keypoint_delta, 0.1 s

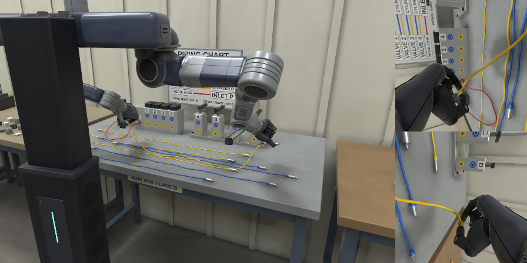R 300 415 1035, 77 64 -4, 5 0 100, 2, tips 17 34 106, 19 58 107, 6 45 63, -10 43 56, -22 42 51. L -339 413 1310, -42 68 60, -81 1 -59, 3, tips 17 -34 106, 19 -58 107, 6 -45 63, -10 -43 56, -22 -41 51. Base. Camera 1366, 0 33 94, 100 0 0

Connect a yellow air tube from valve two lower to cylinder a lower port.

R460494515502500528497500519t500504498i500496498m500500501r500501501l501500501 L497493501522503514517503506t501494497i501505497m500500500r500501501l500500500 B500500500
